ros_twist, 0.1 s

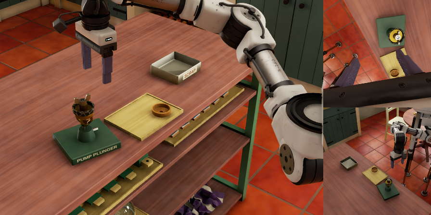R 759 -159 271, 3 3 -100, 81 -59 1, 80. Camera 337 789 851, 22 -80 -56, -96 -27 1

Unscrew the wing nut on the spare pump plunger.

twist: {linear: {x: 0.083, y: -0.026, z: -0.030}, angular: {x: -0.02, y: 0.08, z: 0.02}}
gripper: {position: 0.080}
